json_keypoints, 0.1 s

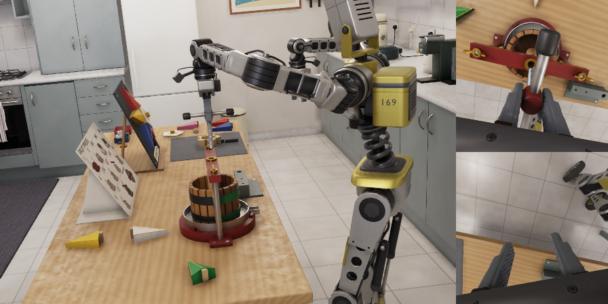R 370 -311 292, 0 0 -100, -85 53 0, 52. L 438 323 372, 0 0 -100, 53 -85 0, 26. Base. Camera -412 1814 776, 45 -84 -29, -89 -45 -8
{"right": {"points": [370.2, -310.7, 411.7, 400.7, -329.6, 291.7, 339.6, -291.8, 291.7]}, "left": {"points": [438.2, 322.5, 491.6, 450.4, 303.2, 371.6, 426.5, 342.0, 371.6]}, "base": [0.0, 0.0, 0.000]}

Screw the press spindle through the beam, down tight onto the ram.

{"right": {"points": [370.1, -310.9, 411.6, 400.7, -329.8, 291.6, 339.5, -292.0, 291.7]}, "left": {"points": [439.0, 326.6, 479.6, 444.4, 318.5, 359.6, 433.8, 335.5, 359.7]}, "base": [0.1, 0.0, 0.000]}
